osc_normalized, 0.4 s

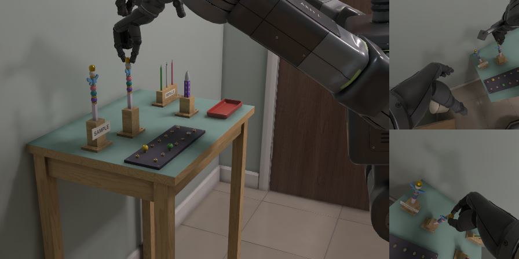R 666 -196 214, 0 0 -100, 99 -17 0, 2, tips 15 35 125, 16 60 126, 7 44 74, -10 40 66, -22 41 59. L 501 54 377, 0 0 -100, -100 0 0, 96, tips 15 12 123, 21 -106 124, 4 -106 125, -13 -107 122, -28 -104 102. Camera 155 1012 507, 24 -90 -36, -96 -26 1

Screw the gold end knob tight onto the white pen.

[0.000, 0.000, 0.000, 0.000, 0.000, 0.000, 0.81, -0.060, -0.037, 0.007, 0.040, 0.037, 0.006, 0.000, 0.000, 0.000, 0.000, 0.000, 0.000, 0.000, 0.000, 0.000, 0.000, 0.000, 0.000, 0.000, 0.000, 0.000, -1.00, 0.000, 0.000, 0.000, 0.000, 0.000, 0.000, 0.000, 0.000, 0.000, 0.000, 0.000, 0.000, 0.000, 0.000, 0.000]
